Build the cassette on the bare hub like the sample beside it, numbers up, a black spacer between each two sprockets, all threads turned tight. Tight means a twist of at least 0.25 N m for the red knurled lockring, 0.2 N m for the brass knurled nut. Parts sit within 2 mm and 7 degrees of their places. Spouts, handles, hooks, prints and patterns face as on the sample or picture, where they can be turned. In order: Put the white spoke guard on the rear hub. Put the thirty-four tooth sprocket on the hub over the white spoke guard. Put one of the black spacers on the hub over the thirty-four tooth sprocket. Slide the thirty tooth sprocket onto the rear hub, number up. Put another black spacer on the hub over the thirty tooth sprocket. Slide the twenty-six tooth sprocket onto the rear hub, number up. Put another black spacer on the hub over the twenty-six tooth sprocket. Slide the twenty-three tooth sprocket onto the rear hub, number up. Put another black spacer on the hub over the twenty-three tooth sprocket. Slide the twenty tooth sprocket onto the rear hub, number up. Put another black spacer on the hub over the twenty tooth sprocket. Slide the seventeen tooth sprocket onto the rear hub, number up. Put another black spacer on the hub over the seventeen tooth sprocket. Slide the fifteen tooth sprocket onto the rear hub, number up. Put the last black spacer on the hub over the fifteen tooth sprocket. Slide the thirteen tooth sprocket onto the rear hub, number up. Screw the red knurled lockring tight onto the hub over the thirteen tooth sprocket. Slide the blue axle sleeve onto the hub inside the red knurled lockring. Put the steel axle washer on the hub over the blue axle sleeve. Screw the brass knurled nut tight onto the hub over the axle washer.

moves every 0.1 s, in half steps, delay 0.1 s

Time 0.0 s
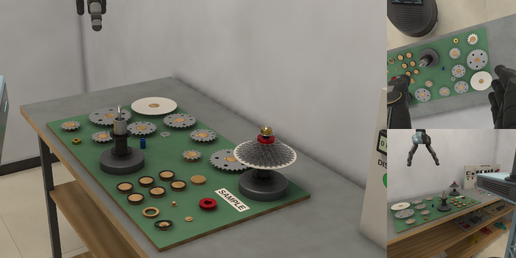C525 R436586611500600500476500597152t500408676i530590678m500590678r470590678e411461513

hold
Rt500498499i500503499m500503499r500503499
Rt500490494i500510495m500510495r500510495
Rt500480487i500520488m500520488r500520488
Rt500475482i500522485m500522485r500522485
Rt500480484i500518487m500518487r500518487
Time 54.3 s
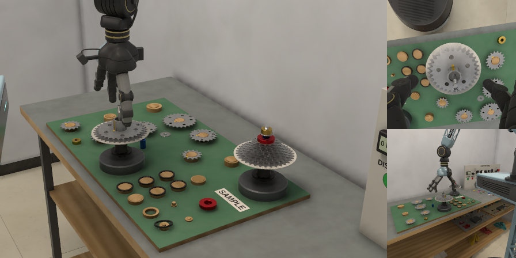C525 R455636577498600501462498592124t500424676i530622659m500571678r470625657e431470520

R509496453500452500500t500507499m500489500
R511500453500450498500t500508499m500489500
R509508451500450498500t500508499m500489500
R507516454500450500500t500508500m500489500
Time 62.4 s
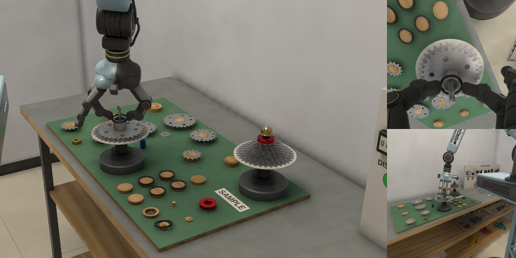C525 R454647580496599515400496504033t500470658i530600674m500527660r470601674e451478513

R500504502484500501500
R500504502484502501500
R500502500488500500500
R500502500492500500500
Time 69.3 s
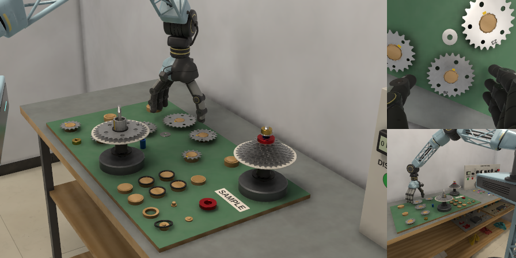C525 R492670647499600501416499555129t500421676i530575678m500573679r470575679e461533559

R500524498t500505500i500497500m500498500r500497500
R500518500t500501501i500496500m500497500r500497500
R500512500t500497500i500498500m500499500r500498500
R500504500t500500499
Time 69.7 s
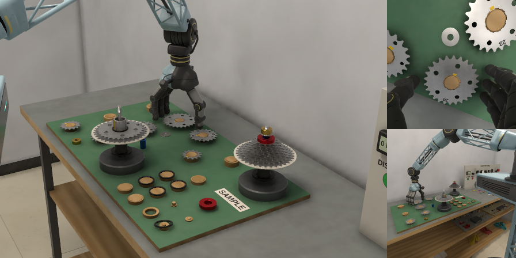C525 R492675647499600501416498555121t500426676i530570678m500570678r470570678e461535560

Rt500503500i500499501m500499500r500498500
R500500500t500503500i500501500m500501500r500501500
Rt500502500i500501500r500501500
Rr500501500
Rt500503500i500496500m500496500r500496500
Rt500505500i500495500m500495500r500495500
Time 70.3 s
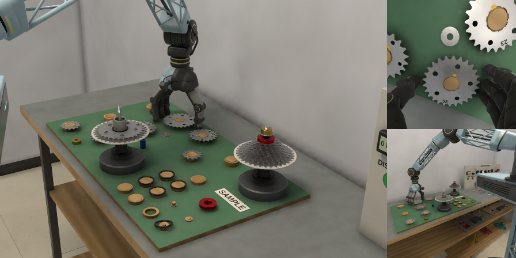C525 R492675647499600501416498555118t500428676i530569678m500569678r470569678e461536560

Ri500495500m500495500r500495500
Ri500495500m500495500r500495500
Rt500502500i500495500m500495500r500495500
Rt500503500i500495500m500495500r500495500
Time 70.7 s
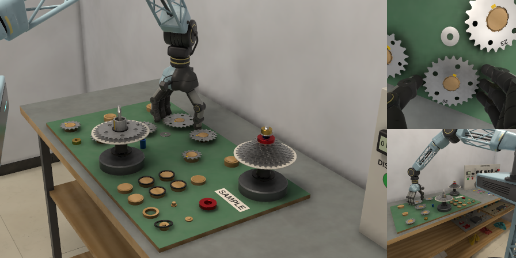C525 R492675647499600501416498555108t500432676i530563678m500564678r470563678e461536560

Rt500504500i500495500m500495500r500495500
Rt500504500i500495500m500495500r500495500
Rt500499500i500495500m500499500r500495500
Rt500499500i500495500r500495500
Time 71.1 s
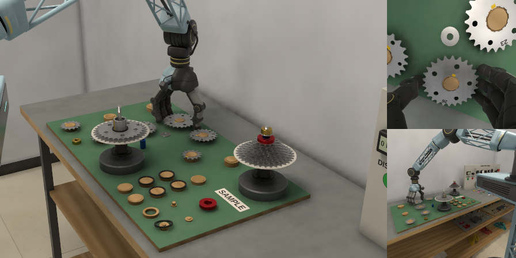C525 R492675647499600501416498555103t500434676i530557678m500560678r470557678e461536560

Ri500495500r500495500
Ri500495500r500495500
Ri500495500r500495500
Ri500495500r500501500
Rt500507500i500499500m500498500r500499500
Rt500509500i500499500m500497500r500498500
Ri500498500
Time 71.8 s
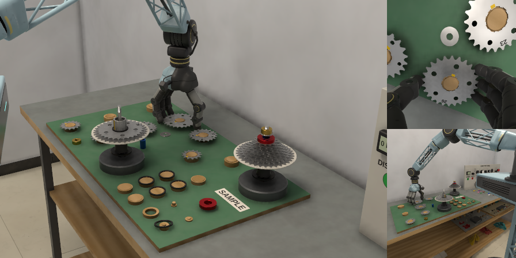C525 R492675647499600501416498555103t500434676i530551678m500560678r470553678e461536560

Rt500506500r500497500
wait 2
R500494500
R500488500
R500482498
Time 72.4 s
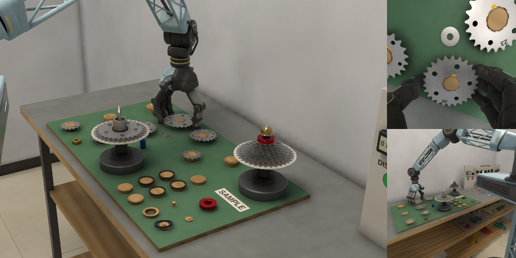C525 R492675647499600501416498555102t500436676i530552678m500561678r470553678e461536560

R497476495
R490458482500502500500
R481440465
R468424443500504500500e491408453
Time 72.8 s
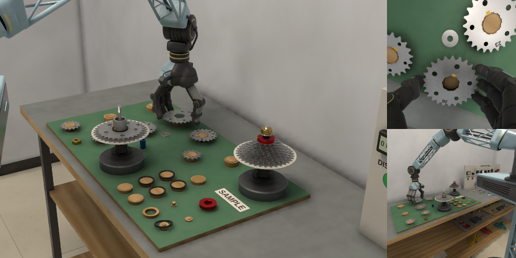C525 R491670645499600501417498555102t500436676i530552678m500561678r470553678e461530558

R456418425500506500500
R451418410498506500500
R446418403498506502500
R443422399498508502500
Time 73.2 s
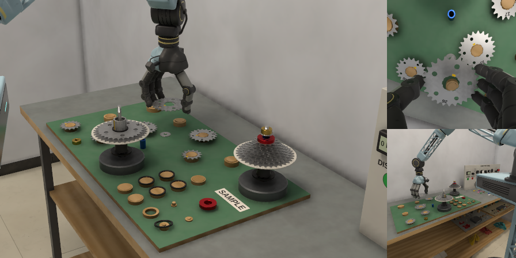C525 R483654631500600502419499558102t500436676i530552678m500561678r470553678e457509547

R444422395498508502500
R440428394498508502500
R437438390498508502500
R437454388496508503500
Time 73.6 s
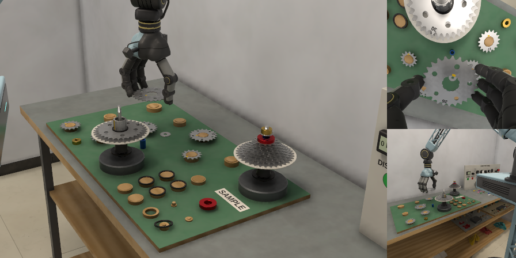C525 R469637607500600503422498563102t500436676i530552678m500561678r470553678e445482527

R439472390496508503500
R446490403498508502500
R456500421498506500500
R469512447
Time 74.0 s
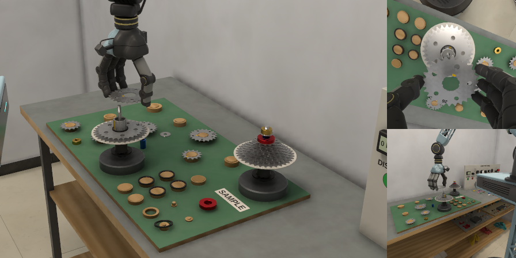C525 R459632587499600503426498567102t500436676i530552678m500561678r470553678e438473517

R482526471
R493538487498502502500
R499544494
R500542498
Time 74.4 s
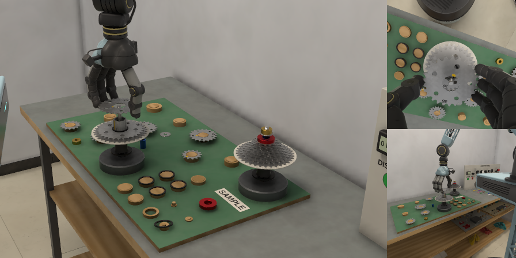C525 R454638580499600502427498568102t500436676i530552678m500561678r470553678e438473518

R500530500
R500516502
R500506500
hold
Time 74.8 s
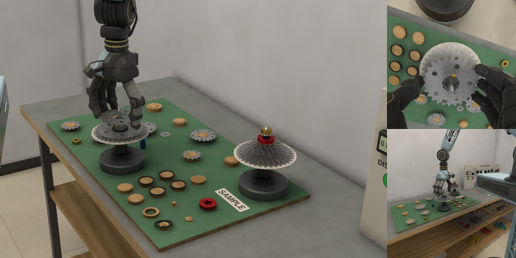C525 R454644580499600502427498568102t500436676i530552678m500561678r470553678e439476521

hold
hold
R498500498508500490500
R495502497517500484500
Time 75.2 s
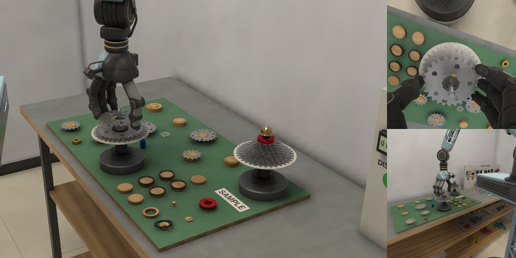C525 R454644580499600502427498569102t500436676i530552678m500561678r470553678e439476522

R493502495514498487500
R497504496
R502504502
hold
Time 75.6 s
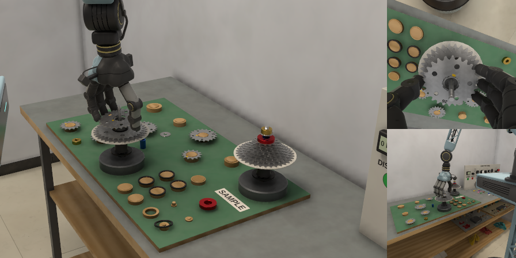C525 R454645579507599510427498568102t500436676i530552678m500561678r470553678e432473523

R502500502
R502500500498500502500
R502500502495500505500
R502500502493500507500
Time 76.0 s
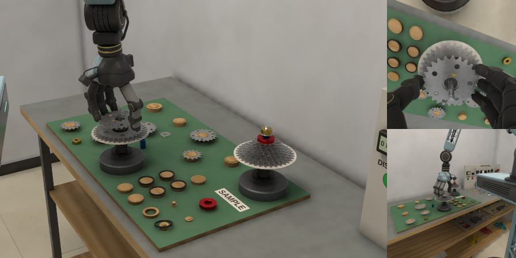C525 R454645580506599509427498568102t500436676i530552678m500561678r470553678e433474524

R502502502491500508500
R502502502491500508500
R500502502493500505500
hold
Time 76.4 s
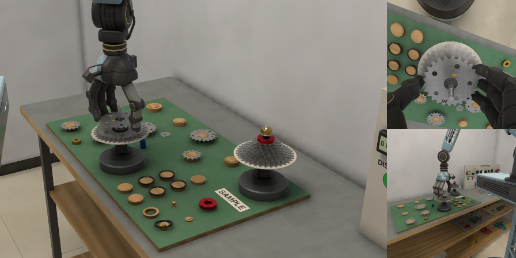C525 R454646580500600503427498568102t500436676i530552678m500561678r470553678e438476523

hold
R500500500
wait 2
R500506500
R500512500
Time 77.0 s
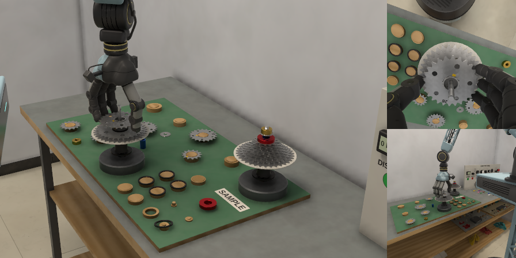C525 R454646580500600502427499568102t500436676i530552678m500561678r470553678e439477523

R500514500
R500512500
R500508498
hold
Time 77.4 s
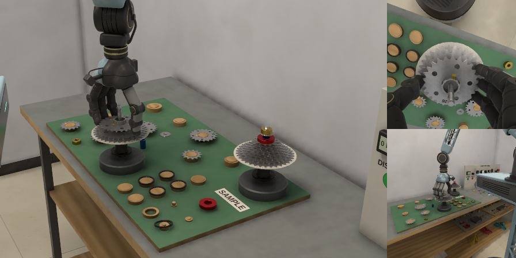C525 R454649580500600502427499568102t500436676i530552678m500561678r470553678e440478525

hold
R500498500
hold
Rt500502502i500508501m500502501r500508501
Rt500493503i500528501m500510502r500527500
Rt500479502i500552492m500523501r500551491
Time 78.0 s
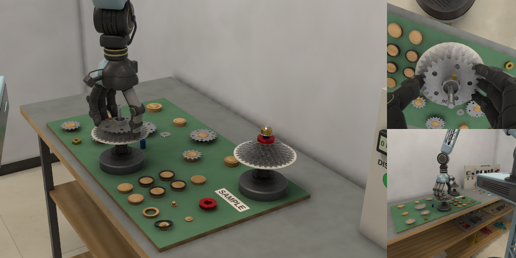C525 R454649580500600502427499568103t500436676i530553678m500561678r470555678e440478525

R500500500t500477500i500554484m500525499r500553484
Rt500482499i500537483r500539483
Rt500489498i500518489m500508499r500523486
Ri500511491r500511491
